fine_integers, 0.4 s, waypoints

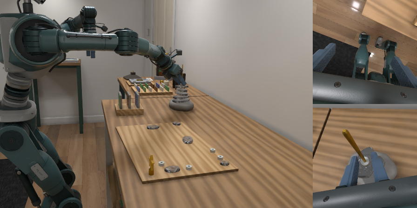R 700 -100 130, 70 13 -71, 18 -98 0, 26. L 309 170 250, 0 0 -100, 0 -100 0, 110. Base. Camera 19 -1359 387, 39 89 -25, 92 -39 2
70003,-9999,13033,-28301,-2635,-11745,2572,30875,16995,25035,31406,22,8,11000,0,0,0

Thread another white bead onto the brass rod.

68272,-10577,14349,-28344,-2626,-11675,2589,30900,16987,25034,31404,28,6,11000,4,29,1
